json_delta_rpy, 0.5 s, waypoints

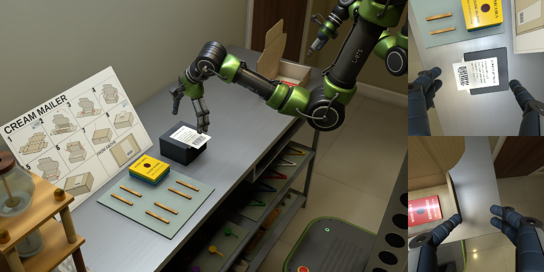R 424 -356 138, 42 -17 -89, -8 -99 15, 48, tips 0 -33 146, 12 32 146, -12 32 146. L 542 370 150, 2 14 -99, 97 -24 -1, 116, tips 0 67 145, 12 -66 147, -12 -66 147. Base. Camera -119 1242 891, 46 -66 -59, -82 -57 0

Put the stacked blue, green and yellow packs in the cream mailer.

{"right": {"position": {"x": 0.2, "y": 0.9, "z": 0.2}, "grip": 0.39, "thumb": {"thumb_x": 0.0, "thumb_y": -0.3, "thumb_z": -0.1}, "index": {"index_x": 0.0, "index_y": 0.2, "index_z": 0.0}, "middle": {"middle_x": 0.0, "middle_y": 0.2, "middle_z": 0.0}}, "left": {"position": {"x": 40.8, "y": 156.1, "z": -59.5}, "rotation": {"roll": -3.8, "pitch": 0.5, "yaw": 16.3}, "thumb": {"thumb_x": 0.0, "thumb_y": -0.1, "thumb_z": 0.0}, "index": {"index_x": 0.0, "index_y": 0.3, "index_z": 0.0}, "middle": {"middle_x": 0.0, "middle_y": -0.2, "middle_z": 0.0}}, "base": {"forward": 0.0, "left": 0.2, "turn_left": 0.0}}
